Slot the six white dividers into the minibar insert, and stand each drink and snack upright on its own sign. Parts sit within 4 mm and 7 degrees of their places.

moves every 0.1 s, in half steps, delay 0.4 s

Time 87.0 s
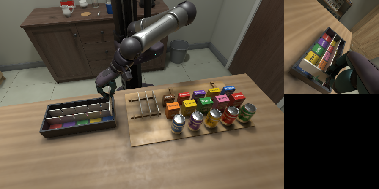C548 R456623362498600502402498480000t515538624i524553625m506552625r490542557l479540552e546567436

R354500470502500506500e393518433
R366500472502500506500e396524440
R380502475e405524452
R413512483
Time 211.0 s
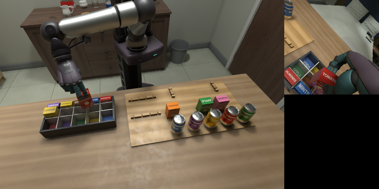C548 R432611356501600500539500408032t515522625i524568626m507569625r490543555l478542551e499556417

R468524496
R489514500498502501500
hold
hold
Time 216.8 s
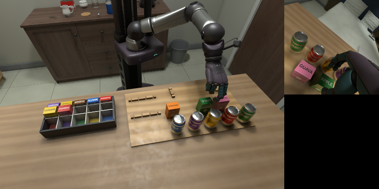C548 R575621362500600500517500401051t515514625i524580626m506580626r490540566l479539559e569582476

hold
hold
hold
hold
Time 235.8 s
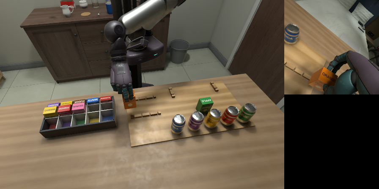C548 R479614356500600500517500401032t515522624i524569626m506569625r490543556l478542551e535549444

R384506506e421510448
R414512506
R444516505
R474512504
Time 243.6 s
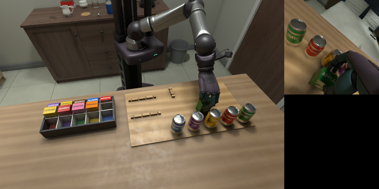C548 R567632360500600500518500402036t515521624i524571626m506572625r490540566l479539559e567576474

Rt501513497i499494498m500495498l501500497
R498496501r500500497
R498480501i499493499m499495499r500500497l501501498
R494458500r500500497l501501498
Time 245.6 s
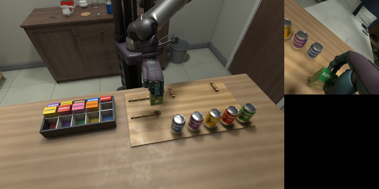C548 R508614360500600500518500402032t514522624i523569626m506570625r490542556l478542551e546551459

R355498498e417494428
R371500500e422500434
R406510501498500501500e443506449
R441518502e464508465
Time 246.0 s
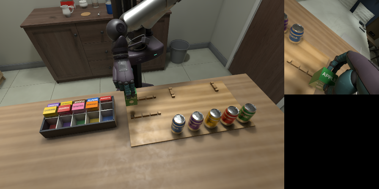C548 R480614360501600501517501402032t514522624i523569626m506570625r490542556l478542551e533546446

R472516500e482506481
hold
R496502501
hold
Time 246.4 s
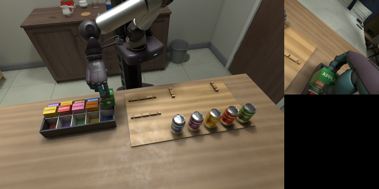C548 R457615359501600501517500401032t514522624i523569626m506570625r490542556l478542551e519546435

hold
hold
hold
R501498504
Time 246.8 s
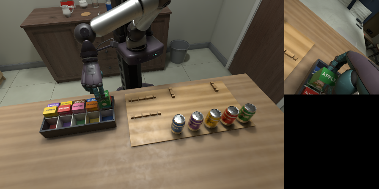C548 R453617359500600500517500402032t514522624i523569626m506570625r490542556l478542551e517546432

hold
R501498504
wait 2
R499504503499502498500
R499510503
R499520503499502498500
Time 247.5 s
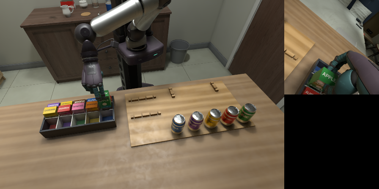C548 R454617360500600500517500401032t514522624i523569626m506570625r490542556l478542551e517546433

R499528503
R498542501
R500554500e499520477
R500556500
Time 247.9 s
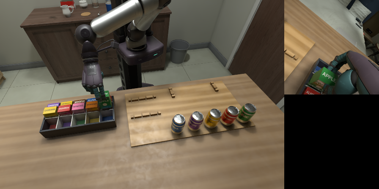C548 R454618360501600500516500401032t514522624i523569626m506570625r490542556l478542551e517546433

R501546502
R499530503
R499518503
hold
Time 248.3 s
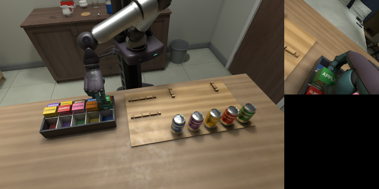C548 R454626360501600500516500401032t514522624i523569626m506570625r490542556l478542551e516548430

hold
hold
Rt501506499i500497499m500497499
R499496503t501500500i500499500m500499500
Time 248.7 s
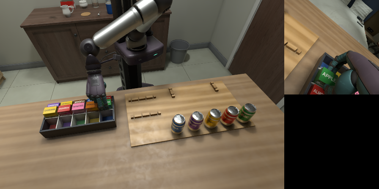C548 R454632360501600500516499401032t514522624i523569626m506569625r490542556l478542551e516550428

R499482503t500498500i500502500m500502500
R503462501t500496500i500504500m500504500
R521438498t500491500i500512500m500512500r500499502l500499501e518484529
R548428496t500486500i500516500m500516500r500499504l500500503e534482542
R587444491t500489500m500512500l500499504e556488553
R618468489t500495500r500499506l501497504e569494561
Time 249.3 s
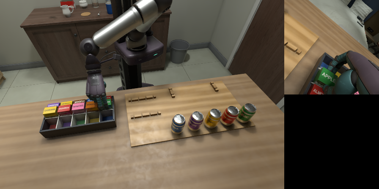C548 R454631360501600500516500401036t515520624i523571626m506571625r490542556l478542551e516550428

R639490487l501498504e579504563
R647498486r500499505l501499504e579512563
R647498486r500500502e576518560
R647498486r500500502e572524557
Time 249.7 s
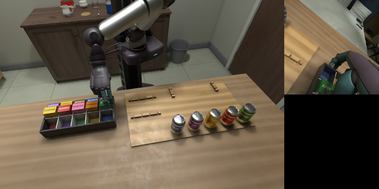C548 R464620358501600500516499401064t514507624i523586626m506586625r490541560l478541555e521547435

R647498486e566528553
R647500486502498499500e563534550
R647500484e559538545
R647500484e555540541
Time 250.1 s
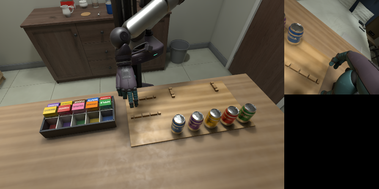C548 R489619355501600500516499401065t515507624i523587626m506587625r490540566l479539559e535548446

R647500484500500500500e553544535
R647498486e549546530
R647498486e545548525
R647498484500498500500e539550517
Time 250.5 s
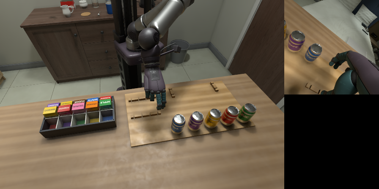C548 R516619352501600500517500401065t515507624i523587626m506587625r490540566l479539559e547554455

R647500484e536552509
R645500485e530552501
R645500485e526552496
R643500486e522552485
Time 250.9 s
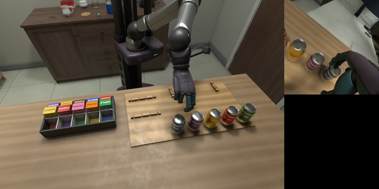C548 R542619349500600500516500401065t515507624i523587626m506587625r490540566l479539559e556562460

R635502487e517550478
R618506489e511546474
R587512491
R555516493
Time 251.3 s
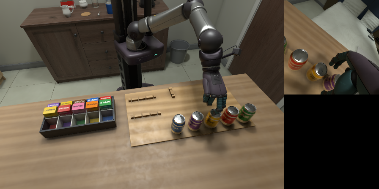C548 R568619346500600500517500401065t515507624i523587626m506587625r490540566l479539559e562571461

R527512498
hold
hold
hold
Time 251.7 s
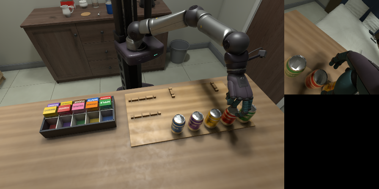C548 R588621344500600500517500401065t515507624i523587626m506587625r490540566l479539559e564579457

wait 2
R496498500
hold
R493496499
hold
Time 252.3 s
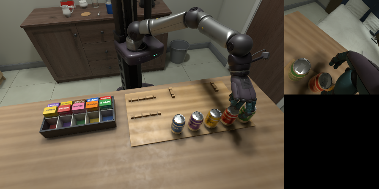C548 R591623344500600500517500401065t515507624i523587626m506587625r490540566l479539559e564581456

R496498500
hold
hold
R497514503500510500500t500505500i500496500m500495500
R496530506498520501500
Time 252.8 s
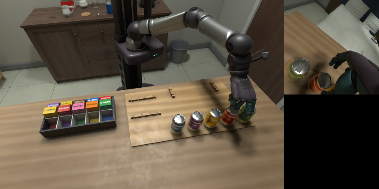C548 R590622343500600500517500401065t515507624i523587626m506587625r490540566l479539559e564581456

R496536506498520501500t500505500i500496500m500495500
R497528503500512500500t500504500i500496500m500495500
R496516501t500504500i500495500m500495500
Rt500504500i500495500m500495500
R496502501t500504500i500495500m500495500
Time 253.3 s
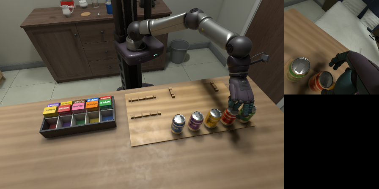C548 R590626344500600500510500401057t515511624i523584626m506583625r490540566l479539559e565583457

Rt500499500i500495500m500499500
Ri500495500
Rt501508499i500497499m500496499r500500499
Rt501519497i499494498m500491497r500500497l500500498
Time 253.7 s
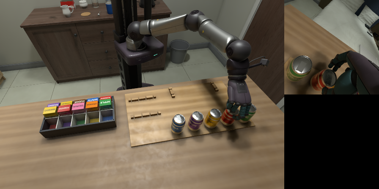C548 R590629344500600500507500400048t515515624i523578626m506577626r490540566l479539559e566585458

R498496501t502526495i499491498m500489497l501500497
R498480501i499490498m500489497r500500497
R496458500i499488498m500488497r500500497l501501497e495492493
R496422500r500500497
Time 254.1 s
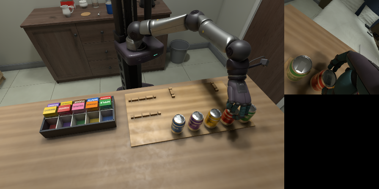C548 R590629344500600500507500400046t515515624i524575625m506576625r490540566l479539559e566585458

R494392500r500500497l500500498
R489368500r500500497l500500498
R477360501e466444475
R441386498e471448486
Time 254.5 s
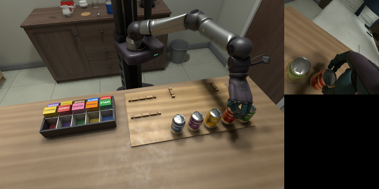C548 R590625344500600500507500400044t515517624i524575625m506575625r490540562l479540555e566584457

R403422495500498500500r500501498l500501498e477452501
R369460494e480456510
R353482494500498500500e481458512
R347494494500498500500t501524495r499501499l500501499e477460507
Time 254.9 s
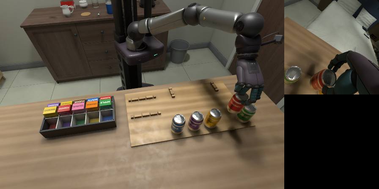C548 R588603344500600500507500400044t515517624i524575625m506575625r490540559l479540553e561576454

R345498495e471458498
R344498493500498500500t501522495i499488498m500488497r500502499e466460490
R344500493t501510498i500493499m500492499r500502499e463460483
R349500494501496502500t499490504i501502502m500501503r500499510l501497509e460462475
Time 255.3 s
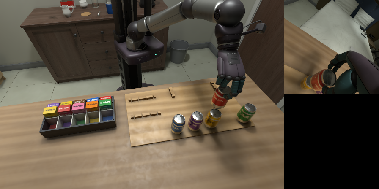C548 R566596343500600500508500400042t515517624i524574625m506575625r490541557l479541551e557567455

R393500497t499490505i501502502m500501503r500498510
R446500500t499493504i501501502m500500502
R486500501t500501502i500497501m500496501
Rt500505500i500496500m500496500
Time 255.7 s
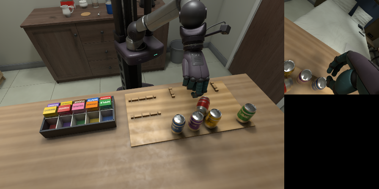C548 R539596342500600500509500400004t517542620i523560623m506560622r490543556l478541551e552560454

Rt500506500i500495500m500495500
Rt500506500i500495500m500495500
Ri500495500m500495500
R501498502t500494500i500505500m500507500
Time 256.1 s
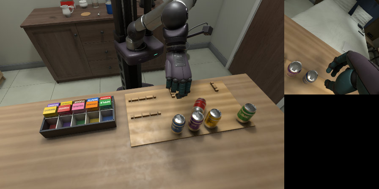C548 R529596342500600500511501401013t515533625i524562626m506560625r490540566l479539560e548556452

R511498511500498500500t500479500i500518500m500520500
R527496519500494504500t500468500i500528500m500526500
R551496536496484517500t500474500i500525500m500524500
R573496548495472530500e538516562
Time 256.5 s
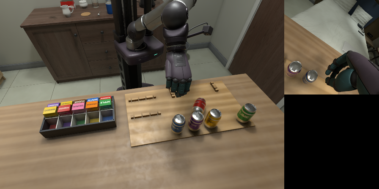C548 R529596342500600500510501401001t516540625i524556626m506555625r490541566l479539560e548556452

R588500558488460541500e546522578
R592502562485454549500e546528589
R592506564481450550500m500501500e542528600
R588516564477448550500e538532605
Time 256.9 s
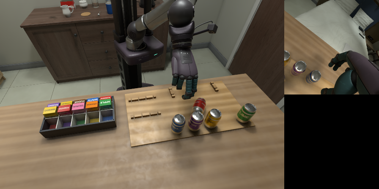C548 R535596345494600499516500401061t515509625i524585626m506584626r490541566l479539560e550556456

R577538558472448548500e532536608
R563564550468448545500e525538606
R548586539465448542500
R532594530464450538500
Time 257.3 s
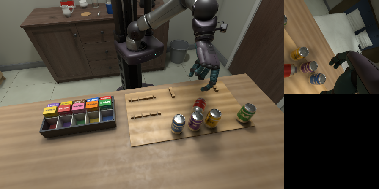C548 R550596355468593485543500410067t515506625i524588626m506587625r490541566l479539560e558560471

R515578522471462529500
R503554514479476517500
R500534506485484510500
R499528503488488507500
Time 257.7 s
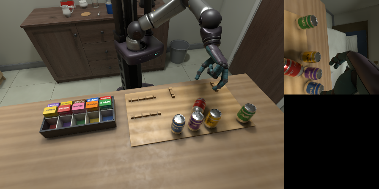C548 R561607362454576455570500428067t515506625i524588626m506588625r490541566l479539560e562566490

R499528503488486507500
R495532504490488508500
R484542504494492511500
R492534507491490510500
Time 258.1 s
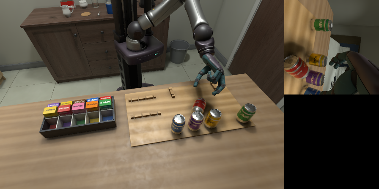C548 R563616364454564438580500440067t515506625i524588626m506588625r490541566l479539560e559562496

R503542507486486508500
R512556508484482504500
R511566506488486503500
R506556504
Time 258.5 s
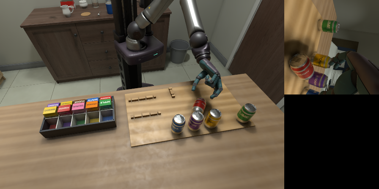C548 R562623364454558432584502445067t515506625i524588626m506588625r490541566l479539560e548547489

R499534503
R497516503
hold
hold
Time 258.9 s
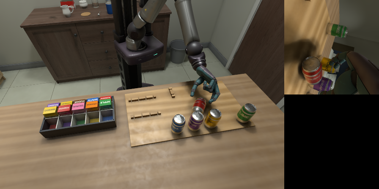C548 R564632364459550424588501453067t515506625i524588626m506588625r490541566l479539560e537539473

hold
R502518499t500503500i500496500m500495500
R506536498
R506542498i500496500m500495500
R504534499t500502500i500496500m500495500
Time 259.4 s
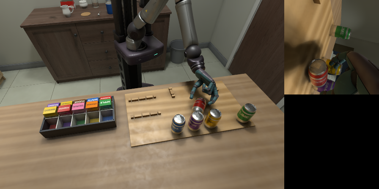C548 R564636365459550424588500453067t515506625i524588626m506588625r490541566l479539560e539541471

R500520500t499503500i500496500m500495500
R498510501i500495500m500495500
Rt500503500i500495500m500495500
Rt500503500i500495500m500495500
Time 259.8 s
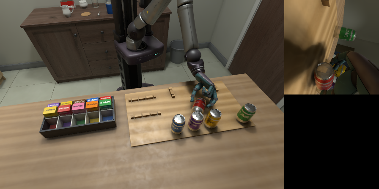C548 R565641364459550424588500453060t516508625i524584626m506582625r490541566l479539560e542544468

Rt500504500i500494500m500495500
Rt500499500i500494500m500499500
Rt500503499i500498499m500498499
R496496500t501513498i499495499m500494498r500500498l500501498
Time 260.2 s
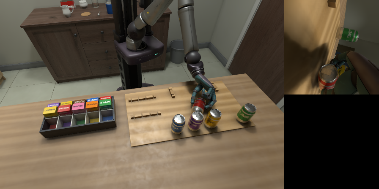C548 R565643364459550424588500453050t515511625i524578626m506576625r490541566l479539560e543545467

R496482500t502523496i499492498m500490497r500500497l501500497
R494462500505502496500t501524496i499489498m500489497r500500497l501500497
R484442498521508487500t501524496i498487498m500487497r500500497l501500497
R469430497540518477500i498486498r500500497
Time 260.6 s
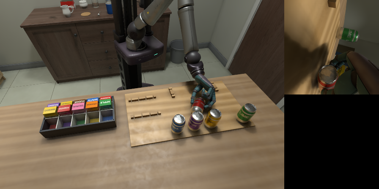C548 R565644364459550424588500453048t515511625i524574625m506574625r490541566l479539560e543545467

R453434495554524468500r500500497l500500498
R449446497557524460500t500525495i499487497m500488496r500500497l500500498
R440460496557524454500
R429472496556526452500r500501497l500501498e484492476
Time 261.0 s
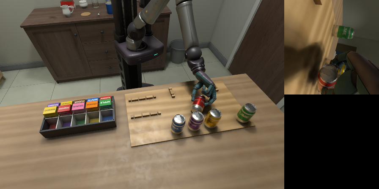C548 R563637364459557429587500450045t516513624i524574625m506573625r490540562l479539556e539542469

R421484495556528452500
R421492495555528450500
R419496496552528447500
R419496496551528445500r499501499l500501499
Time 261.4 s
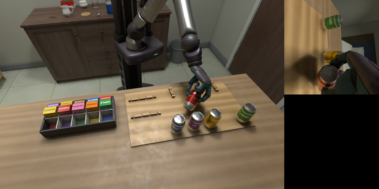C548 R554630364468586460578500438045t515513624i524573625m506572626r490540559l479539553e537539476

R418498498548528442500e455502419
R418502498545528441500e457510414
R416512499539526441500e457518407
R418520500534524445500
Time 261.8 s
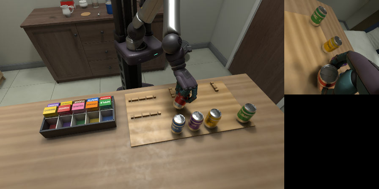C548 R541629365494600494566500425045t515513624i524573625m506572626r490541557l479540552e530536466

R438530501525518460500t503525496i498488498r500501499l500501500
R460532503514510477500
R484524502
R493512503
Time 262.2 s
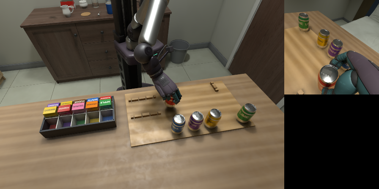C548 R528631366530594518553500415045t514513624i524573625m506572626r490542556l478541551e522537451

hold
hold
R498500501
hold
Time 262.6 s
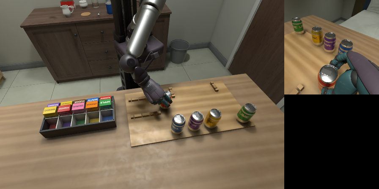C548 R522635366544586524547500412045t515513624i524574626m506572626r490543556l478542551e517541440

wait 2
Rt501519497i499491498m500491497
Rt500507499i500497499m500497499
R501498502t500499500i500501500m500501500
Rt500497500i500503500m500503500
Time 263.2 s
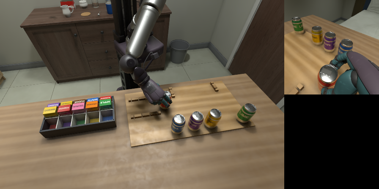C548 R522636366544587524547501412045t516513624i524574626m506572625r490543556l478542551e517541439

Rt500496500i500505500m500505500
R498498501t500490500i499514500m500515500r500498504l501498503
Rt500493500i499511500m500512500r500499504l500499503
Rt499499500i500506500r500498507l501498505
Rt499503500l500499503
Rr500500504
